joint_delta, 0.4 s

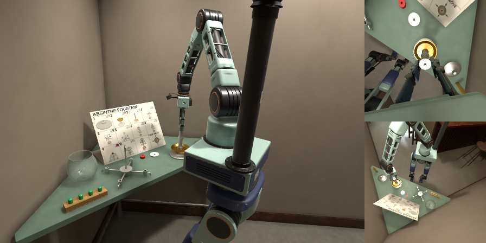R joints 42 37 4 108 -4 36 -73, 402 -296 190, 0 0 -100, 61 -79 0, 32. Torso joints 411. Base. Camera -226 706 658, 50 -80 -35, -84 -54 5

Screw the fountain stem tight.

R402501378502625499891469 B500500500
